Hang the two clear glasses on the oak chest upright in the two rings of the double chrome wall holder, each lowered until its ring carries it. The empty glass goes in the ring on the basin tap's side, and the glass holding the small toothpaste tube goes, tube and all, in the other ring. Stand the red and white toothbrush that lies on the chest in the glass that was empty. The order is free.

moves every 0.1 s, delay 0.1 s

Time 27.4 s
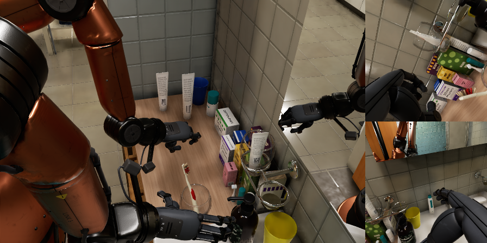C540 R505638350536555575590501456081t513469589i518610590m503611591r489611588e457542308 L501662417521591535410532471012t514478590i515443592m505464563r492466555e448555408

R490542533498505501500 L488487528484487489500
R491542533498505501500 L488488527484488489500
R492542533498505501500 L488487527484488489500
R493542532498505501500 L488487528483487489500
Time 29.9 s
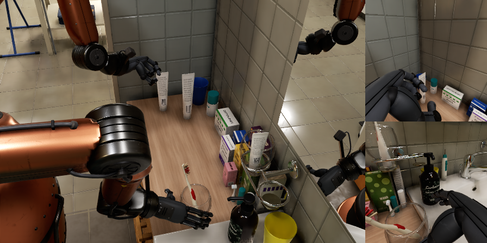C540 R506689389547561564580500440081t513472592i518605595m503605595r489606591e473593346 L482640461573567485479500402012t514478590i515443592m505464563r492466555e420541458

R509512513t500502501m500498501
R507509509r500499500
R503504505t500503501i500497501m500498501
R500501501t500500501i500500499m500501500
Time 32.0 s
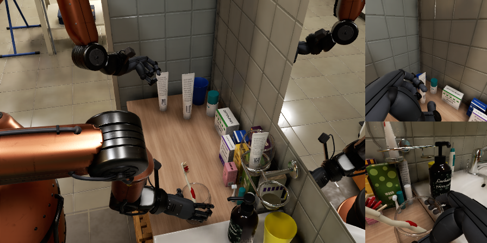C540 R510694395547561564580501441081t512482598i518584606m503583606r489582602e472599350 L482640461573567485479500402012t514478590i515443592m505464563r492466555e420541458

Rr500497500
Rt502523508i499484503m500490500r500498500
Rt501507503i499495501m500497500r500499500
Rt499498499i500501500m500501500r500501500
Rt499496496i500503499m500504500r500503500
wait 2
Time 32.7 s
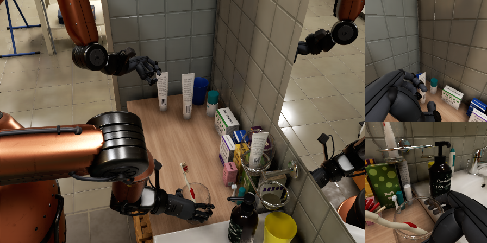C540 R510694395547561564580500440081t512482598i518585606m503584606r489582602e472599350 L482640461573567485479500402012t514478590i515443592m505464563r492466555e420541458

Rt503500500i500502499r500501500
Rt504504503i500502499
Rt503506504
Rt503508504i500503498
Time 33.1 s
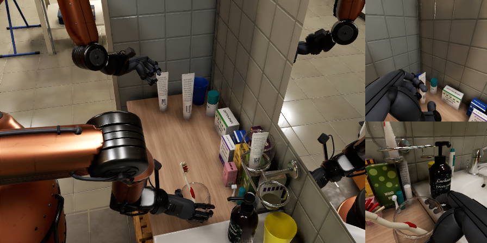C540 R510694395547561564580500440081t512483598i518585605m503586606r489584602e472599350 L482640461573567485479500402012t514478590i515443592m505464563r492466555e420541458

Rt503506503
Rt502506502i500504498
hold
Rt499506502
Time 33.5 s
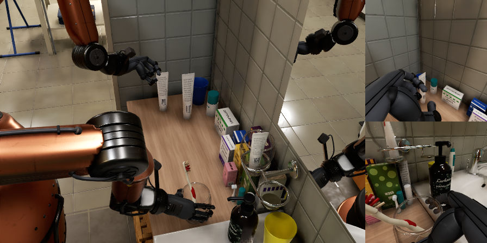C540 R510695395547561564580500441081t515488601i518588605m503586606r489584602e472599350 L482640461573567485479500402012t514478590i515443592m505464563r492466555e420541458

Rt498505501i500501498
hold
Rt499507501
Rt499508501i500500501m500499500
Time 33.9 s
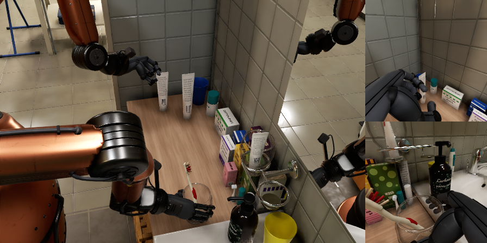C540 R510695395547561564580500441081t513491602i518588603m503587606r489584602e472599350 L482640461573567485479500402012t514478590i515443592m505464563r492466555e420541458

Rt499509502
Rt500509502
Rt500509502i500497501m501497500
Ri500495502
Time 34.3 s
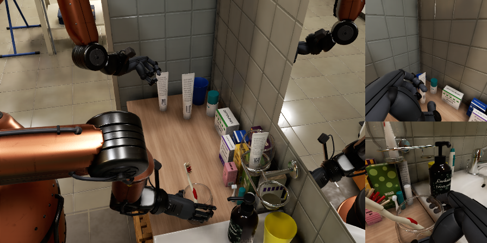C540 R510694395547561564580500440081t513493602i518591603m503588606r489585602e472599350 L482640461573567485479500402012t514478590i515443592m505464563r492466555e420541458

Rt501510502i500495502m500497501
Rt501511502i500495502r500498500
Rt500512502i500493502m500496501
hold
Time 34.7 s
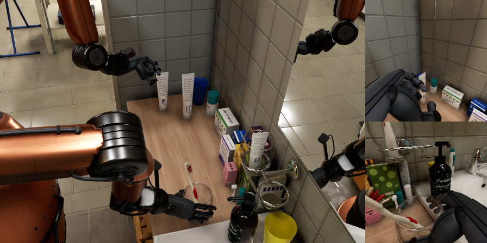C540 R510694395547561564580500441081t515494603i518591603m503588606r489585602e472599350 L482640461573567485479500402012t514478590i515443592m505464563r492466555e420541458

Ri500492502r501498501
Rt498510501i500493502m501494501
Rt498509501
Rt497509501i500492503m501493501
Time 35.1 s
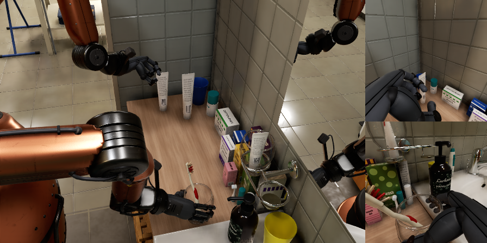C540 R510695395547561564580500440081t515496604i519589604m503589606r489586602e472599350 L482640461573567485479500402012t514478590i515443592m505464563r492466555e420541458

Rt498509501m500492501r500496501
Rt496509501
Rt497510501i499491503r500497500
Rt496510501i499490503m500493500
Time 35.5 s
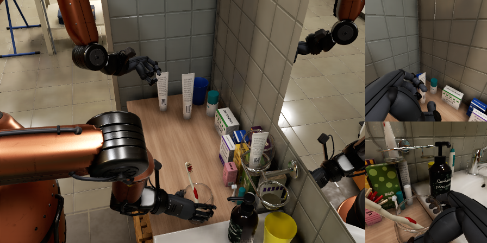C540 R510694395547561564580500440081t514493604i519589604m503587606r490584603e472599350 L482640461573567485479500402012t514478590i515443592m505464563r492466555e420541458

hold
Rt496512501
Rt496511500
Rt495512500i499491502
Rt496511500i499490502
Rt495511500
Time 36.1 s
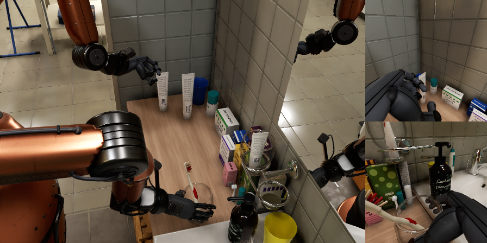C540 R510694395547561564580500440081t512494604i519588605m503587606r490584602e472599350 L482640461573567485479500402012t514478590i515443592m505464563r492466555e420541458

Rt496510499i499492502
Rt495510499
Rt497509499
Rt498508499m500492500
Rt499507499m500492501
Rt499507499m500492501r500497501
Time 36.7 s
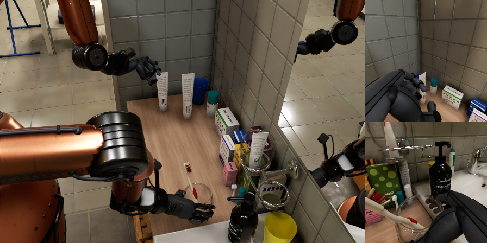C540 R510694395547561564580500440080t513495603i518587605m503587606r489584602e472599350 L482640461573567485479500402012t514478590i515443592m505464563r492466555e420541458

Rt497507499m500492501
Rt498506500
Rt497506500
Rt498505500
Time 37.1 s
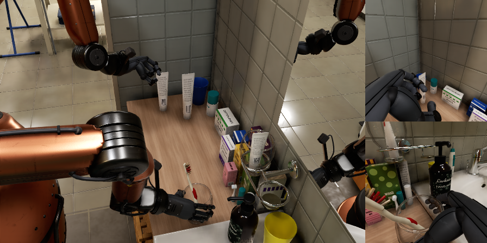C540 R510694395547561564580500440080t513493602i518586605m503586606r489584602e472599350 L482640461573567485479500402012t514478590i515443592m505464563r492466555e420541458

Rt498505500i500494502r499498500
R499499499t498504500
R498497499t500503502i499491502m501497500r500499500
R499497499t501515504i499485503m501496500r501498500
Rt503532503i499479502m500493500r501496500
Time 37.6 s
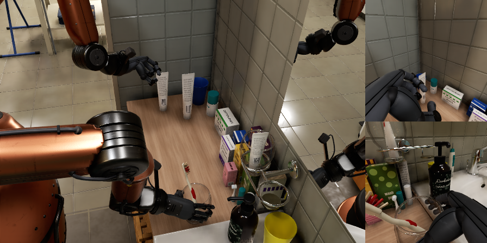C540 R510694395547561564580500441081t511490601i518585606m503584606r489582602e472599350 L482640461573567485479500402012t514478590i515443592m505464563r492466555e420541458

Rt504539501i499480501m500492500r501495500
Rt503540500i499478500m500490499r500495500
Rm500489500r500494500
Rm500488500
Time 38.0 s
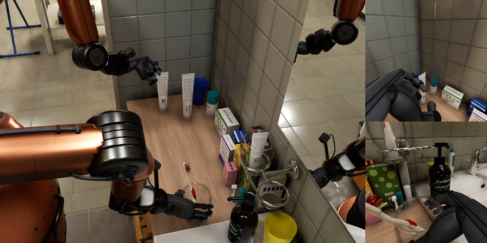C540 R510694395547561564580500440078t513493603i518583606m503584606r489582602e472599350 L482640461573567485479500402012t514478590i515443592m505464563r492466555e420541458

Ri499476501r501493501
hold
R500498500t500536499m501487500r501492501
R500491500
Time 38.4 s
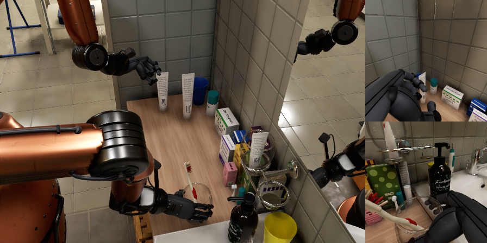C540 R510694395547561564580500440079t513493604i517584605m503585605r489582602e472599350 L482640461573567485479500402012t514478590i515443592m505464563r492466555e420541458

R499482500
R498473501
R496468504500501500500
R494461506500502500500t499536499i500475501r501493501
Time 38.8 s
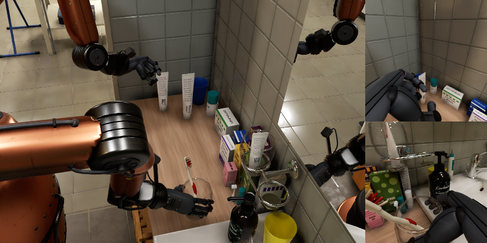C540 R509687395547561564580500440079t513493604i517584605m503585605r489582602e472592349 L482640461573567485479500402012t514478590i515443592m505464563r492466555e420541458

R493455507500503500500
R495451506500504500500
R497450503500504500500
R500451499t498536499
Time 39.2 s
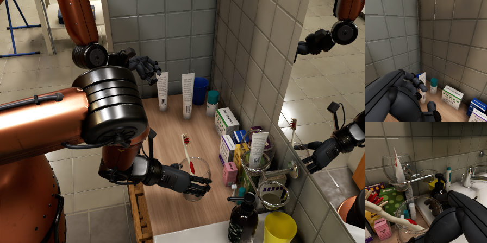C540 R507668398550561561578500437079t513493604i518584605m503585605r489582602e471576349 L482640461573567485479500402012t514478590i515443592m505464563r492466555e420541458

R504452496500501500500
R510455489
R516459482
R523467475
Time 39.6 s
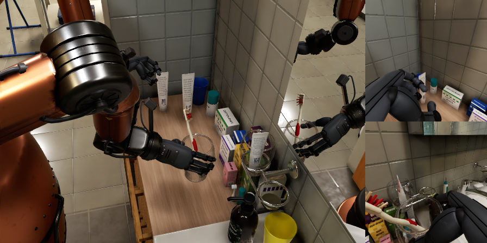C540 R509647395551561560576500435079t512493604i518584605m503585605r489583602e467557342 L482640461573567485479500402012t514478590i515443592m505464563r492466555e420541458

R528477470
R532488466
R533495465t500535500m500486500r501493501
R532501467
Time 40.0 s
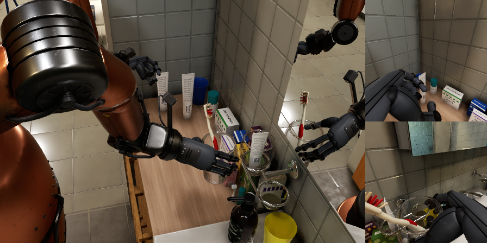C540 R521636382551561560576500435079t511493604i518584605m503585605r489583602e464548329 L482640461573567485479500402012t514478590i515443592m505464563r492466555e420541458

R529505470
R522506477
R515505485
R507502493
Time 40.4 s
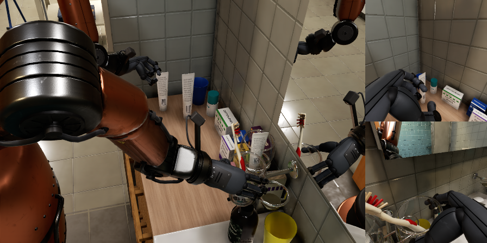C540 R533638369551561560576500435079t511493604i518583605m503585605r489583602e465550321 L482640461573567485479500402012t514478590i515443592m505464563r492466555e420541458

hold
hold
hold
Rt501534500
R504499503
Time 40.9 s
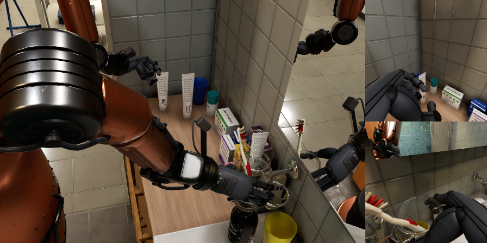C540 R535639368551561560576500435079t511493604i518583605m503585605r489583602e465550320 L482640461573567485479500402012t514478590i515443592m505464563r492466555e420541458

R511499507
R519500513
R526500517
R527500517501501500500
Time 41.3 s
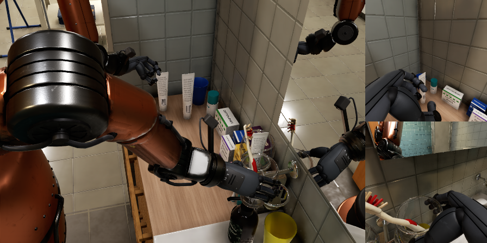C540 R540639371551561560576500435079t512493604i518583605m503585605r489583602e466552323 L482640461573567485479500402012t514478590i515443592m505464563r492466555e420541458

R522500514
R516501510
R513502509
R510504506
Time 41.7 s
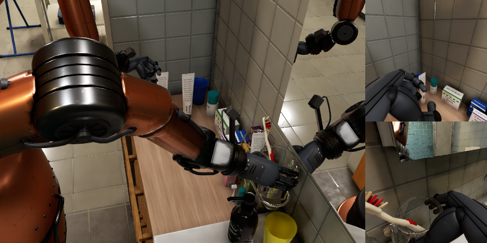C540 R550639377551561560576501435079t512493604i518583605m503585605r489583602e469557329 L482640461573567485479500402012t514478590i515443592m505464563r492466555e420541458

R505508503
R502510501
R500511500
R500511500
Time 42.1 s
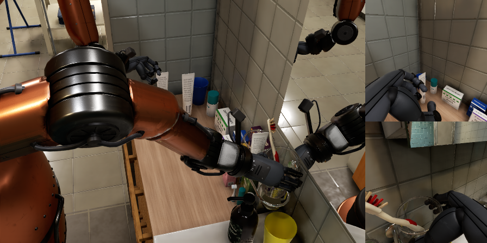C540 R553643379551561560576501434079t512493604i518583605m503585605r489582602e470562331 L482640461573567485479500402012t514478590i515443592m505464563r492466555e420541458

R499511500t501533500m500486501
R499508500
hold
hold
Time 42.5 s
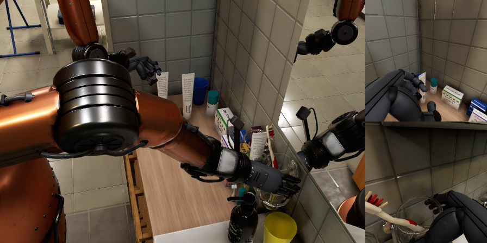C540 R553648379552561560575501434079t512493604i518583605m503585606r489582603e472565331 L482640461573567485479500402012t514478590i515443592m505464563r492466555e420541458

hold
hold
R500504500
R500508500
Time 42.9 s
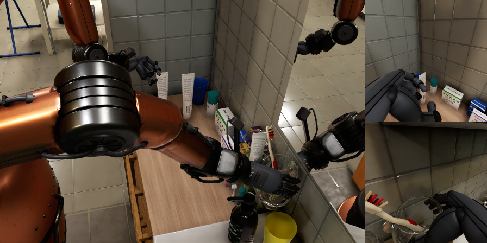C540 R553648379552561560575501434079t512493604i518583605m503585606r489582603e472566331 L482640461573567485479500402012t514478590i515443592m505464563r492466555e420541458

R500510499t500532500m500485500
R500509499t500525502i499481502m500489501r501495501
R499506500t500508501i500494501m500496500r500498500
Rt500499500i500501500m500501500r500501500
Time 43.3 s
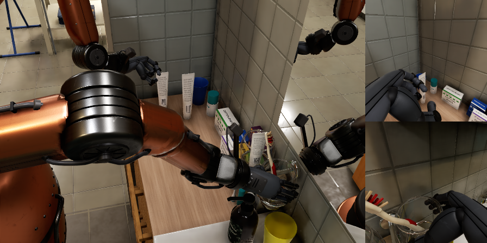C540 R553652379552561560575501434080t513492604i518584605m503585606r489582603e473569332 L482640461573567485479500402012t514478590i515443592m505464563r492466555e420541458

Rt500497500i500503500m500503500r500503500
Rt500496499i500504499m500505499r500505500
Rt499488494i500512494m500513493r500514495
Rt499488494i500513493m500509495
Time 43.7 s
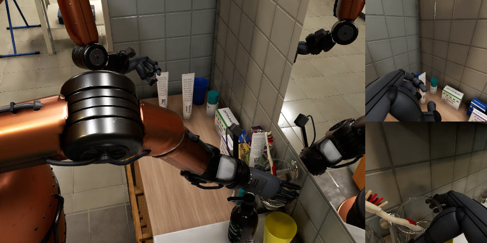C540 R553652379552561560575501434081t513487602i518589604m503590605r489587602e473569332 L482640461573567485479500402012t514478590i515443592m505464563r492466555e420541458

Rt500494496i500508495m501505497
Rt501500500i500502499
Rt501503501i500499501
hold
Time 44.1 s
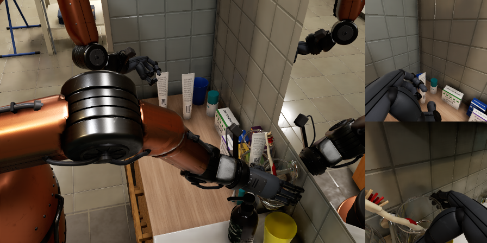C540 R553652379552561560575501434081t513480599i518599599m503597601r489598598e473569332 L482640461573567485479500402012t514478590i515443592m505464563r492466555e420541458

hold
R499499499
R494493493
R489487487
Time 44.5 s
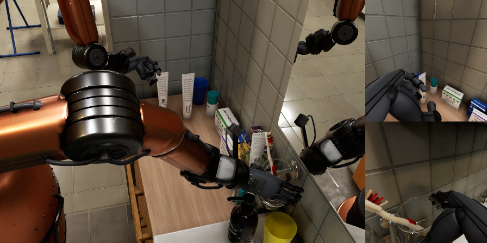C540 R553652379552561560576501434081t513481599i518598600m504597601r489598598e473569332 L482640461573567485479500402012t514478590i515443592m505464563r492466555e420541458

R485482482
R482480478
R478481474
R475484470
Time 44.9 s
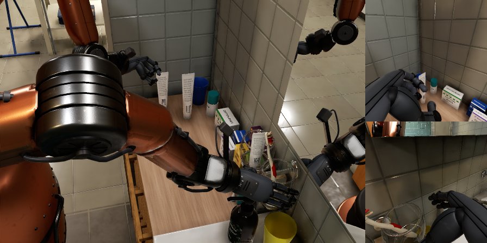C540 R545644370552561560575501434081t513481599i518598600m504597601r489598598e470560325 L482640461573567485479500402012t514478590i515443592m505464563r492466555e420541458

R473486468
R473488467
R477492473
R484494481
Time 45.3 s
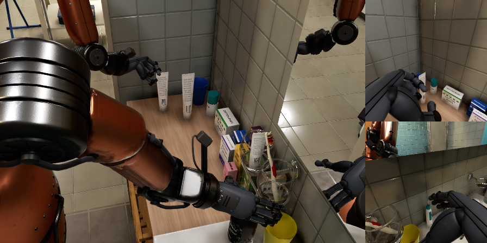C540 R534638356552561560575501434081t513481599i518598600m504597601r489598598e464549313 L482640461573567485479500402012t514478590i515443592m505464563r492466555e420541458

R492497491
hold
hold
hold
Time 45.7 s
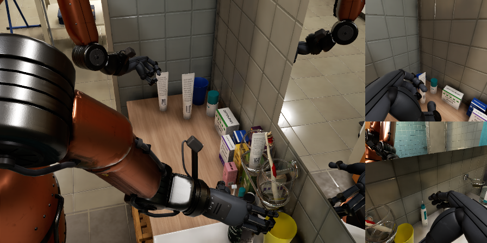C540 R530637353552561560576501434081t513481599i518598600m504597601r489598598e461547309 L482640461573567485479500402012t514478590i515443592m505464563r492466555e420541458

hold
hold
hold
hold
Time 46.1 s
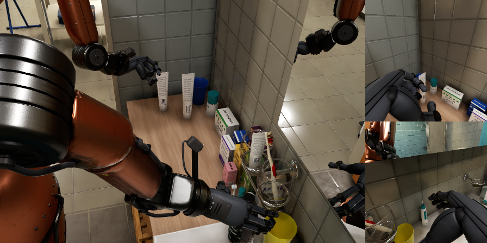C540 R530637353552561560576501434081t513481599i518598600m504597601r489598598e461547309 L482640461573567485479500402012t514478590i515443592m505464563r492466555e420541458

hold
hold
hold
hold
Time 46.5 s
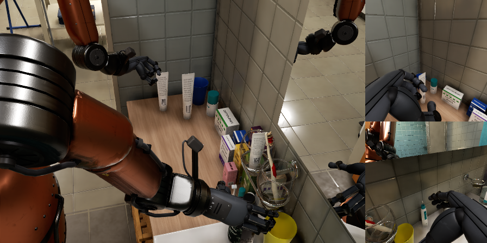C540 R531637353552561560576501434081t513481599i518598600m504597601r489598598e461547309 L482640461573567485479500402012t514478590i515443592m505464563r492466555e420541458

done
